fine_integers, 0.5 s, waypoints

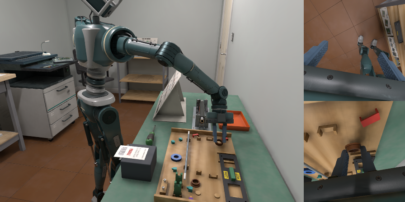R 223 -731 43, -32 -35 -88, 73 -68 0, 27. L 367 327 268, 0 0 -100, 0 -100 0, 110. Base. Camera -510 -1179 532, 58 73 -35, 78 -62 -1
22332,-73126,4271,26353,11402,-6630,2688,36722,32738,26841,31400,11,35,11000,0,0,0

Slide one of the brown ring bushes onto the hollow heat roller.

21352,-72369,4473,28113,10349,-4589,13,36712,32741,26845,31400,11,37,11000,-16,-14,0
